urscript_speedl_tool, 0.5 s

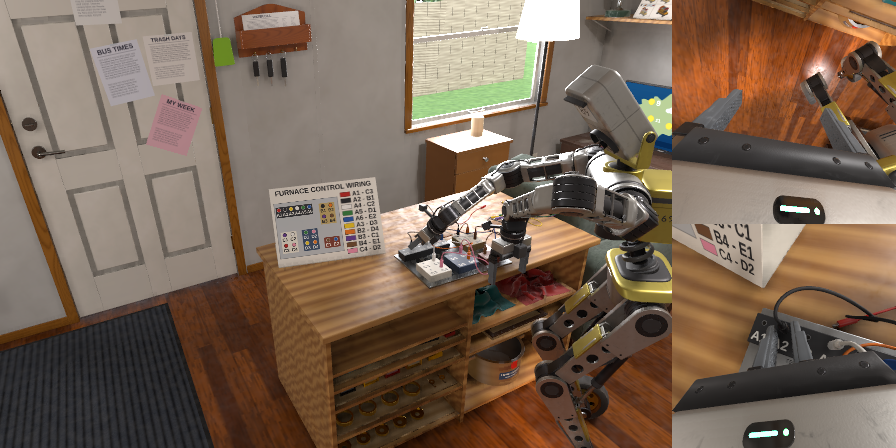R 250 933 1641, -52 76 39, 60 0 80, 20. L 469 820 1242, 0 100 0, 88 0 47, 110. Base. Camera 990, -2 45 89, 100 5 0

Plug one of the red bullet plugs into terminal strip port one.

speedl(in_tool([0.048, 0.001, -0.123, 0.00, -0.03, 0.00]), a=5) # right
rq_move(210) # right
speedl(in_tool([0.000, 0.000, 0.000, 0.00, 0.00, 0.00]), a=5) # left
rq_move(0) # left
set_base([0.000, 0.000, 0.000])
